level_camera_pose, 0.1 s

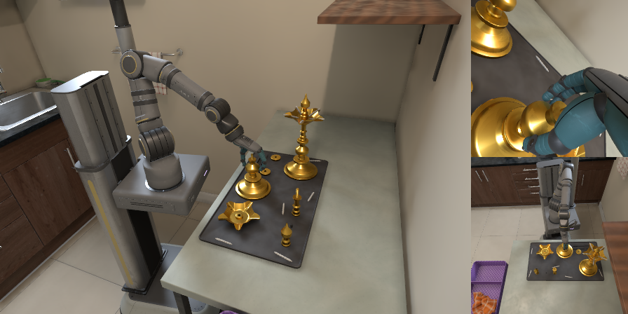R 25 557 813, 1 100 1, 90 0 -43, 48, tips 12 9 105, 20 70 106, 6 70 105. Base. Camera 660, -3 54 84, 100 6 0
R506639453501600501590500457048t500500500i500500500m500500500 B500500500

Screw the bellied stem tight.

R506640453500600500599500511048i500499500m500499500
